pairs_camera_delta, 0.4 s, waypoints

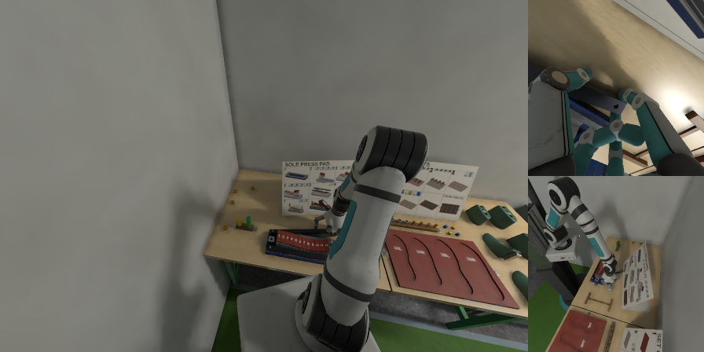R 330 278 885, -1 78 62, 91 27 -32, 80, tips 0 -66 146, 20 -7 152, 38 52 146, -9 11 150, 20 7 93. Base. Camera 1634, 0 -72 -69

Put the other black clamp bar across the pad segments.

position x=+0 y=-7 z=-14 rotation rx=+8.6 ry=+0.4 rz=+0.4 grip=-15 thumb thumb_x=+0 thumb_y=+0 thumb_z=+0 index index_x=-8 index_y=+5 index_z=-3 middle middle_x=+0 middle_y=+0 middle_z=+0 ring ring_x=+7 ring_y=-6 ring_z=-4 little little_x=+0 little_y=+0 little_z=+0 | base forward=+0 left=+0 turn_left=+0.0
